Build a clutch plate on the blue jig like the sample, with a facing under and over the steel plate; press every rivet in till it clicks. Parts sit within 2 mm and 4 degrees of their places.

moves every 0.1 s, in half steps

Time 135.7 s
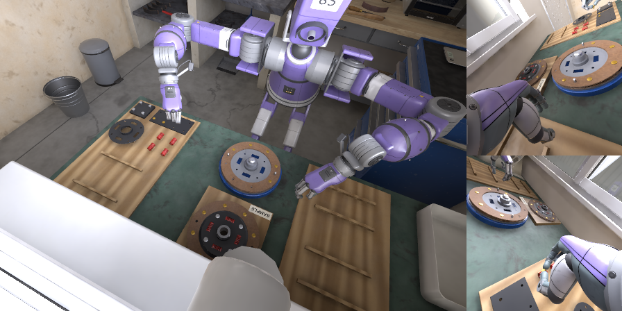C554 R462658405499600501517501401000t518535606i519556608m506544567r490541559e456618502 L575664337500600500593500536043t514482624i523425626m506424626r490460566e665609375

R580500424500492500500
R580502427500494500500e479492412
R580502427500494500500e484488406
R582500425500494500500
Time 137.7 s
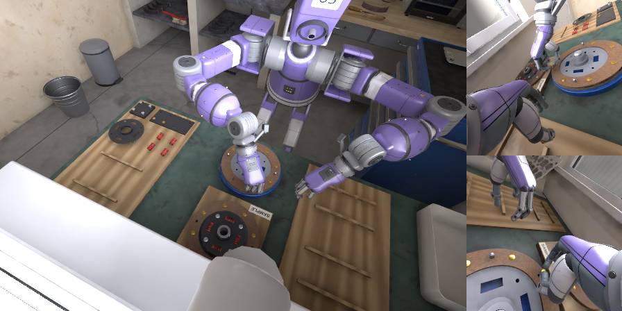C554 R529668343499600503536503407000t518535606i519556608m506544567r490541559e471618421 L575663337500600500593500536043t514482624i523425626m506424626r490460566e665609375

R500512500
R500508500
hold
hold
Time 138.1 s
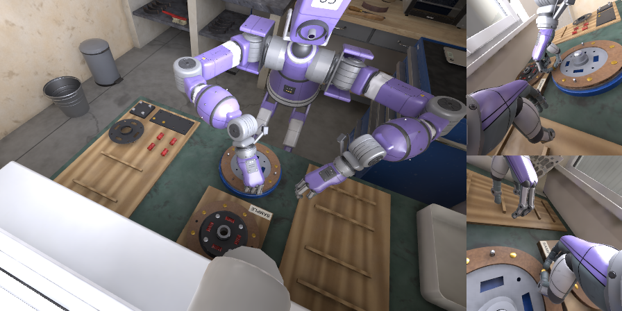C554 R529670343499600503536503407000t518535606i519556608m506544567r490541559e471619421 L575663337500600500593500536043t514482624i523425626m506424626r490460566e665609375

hold
R502502501497500500500
R503504500494500498500
R503506500
R500506500
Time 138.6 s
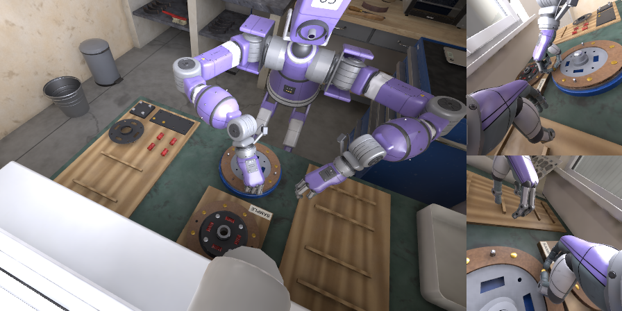C554 R529671343500600500536500407000t518535606i519556608m506544567r490541559e471620422 L575663337500600500593500536043t514482624i523425626m506424626r490460566e665609375

R500508500
hold
R500504500
hold
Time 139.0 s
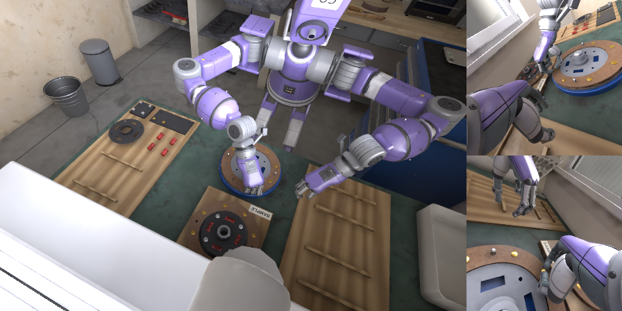C554 R529672343500600500536500407000t518535606i519556608m506544567r490541559e471620422 L575663337500600500593500536043t514482624i523425626m506424626r490460566e665609375

hold
hold
Rt500501499i500499499
Rt501500500i500499500
Rt500499500i500501500
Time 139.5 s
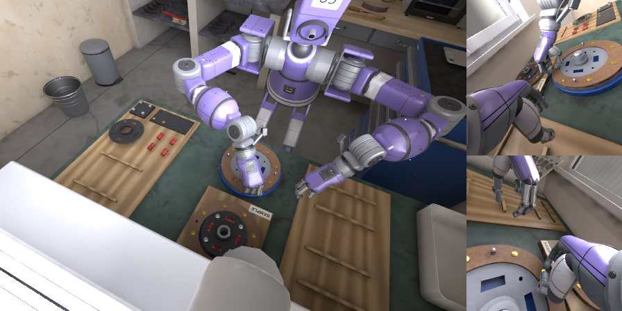C554 R529672343500600500536500407000t518535606i519556608m506544567r490541559e471621422 L575663337500600500593500536043t514482624i523425626m506424626r490460566e665609375

Rt500498500i500502500
Rt500497501i500503500
Rt500497500i500504500
Rt500496500i499507500m500499503r500499503
